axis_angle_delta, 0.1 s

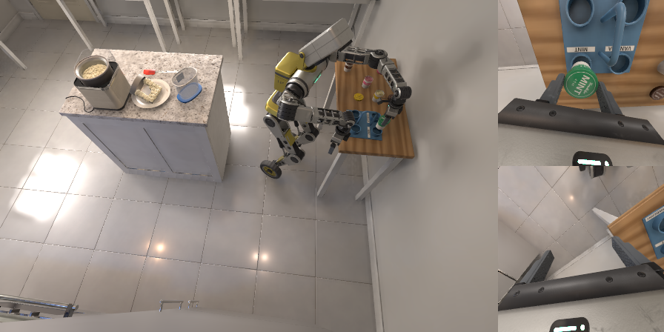R 377 -273 1013, 0 0 -100, 0 100 0, 110. L 538 47 984, 0 -1 -100, -17 99 -1, 60. Base. Camera 445 -1120 2204, -28 36 -89, 83 56 -4

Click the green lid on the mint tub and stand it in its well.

right position: 0.0 0.0 0.0
left position: 0.0 0.0 -2.1; gripper: 4.6
base: 0.0 0.0 0.0
